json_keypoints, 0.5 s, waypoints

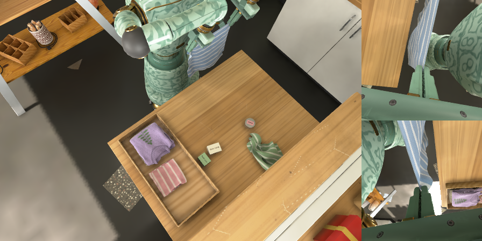R 365 -104 278, -19 -31 -93, 98 0 -21, 2. L 367 127 279, -19 -34 -92, -98 0 21, 2. Base. Camera 813 -491 1011, -28 20 -94, 61 79 -1
{"right": {"points": [387.9, -66.2, 390.0, 353.9, -103.8, 280.7, 375.2, -103.8, 276.2]}, "left": {"points": [390.6, 168.0, 388.9, 356.6, 126.7, 280.9, 378.0, 126.7, 276.4]}, "base": [0.0, 0.0, 0.000]}

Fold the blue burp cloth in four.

{"right": {"points": [381.9, -63.5, 347.1, 341.7, -112.2, 244.5, 362.3, -112.2, 238.6]}, "left": {"points": [385.7, 159.9, 351.6, 344.8, 118.2, 246.2, 365.0, 118.3, 240.4]}, "base": [0.0, 0.1, 0.000]}
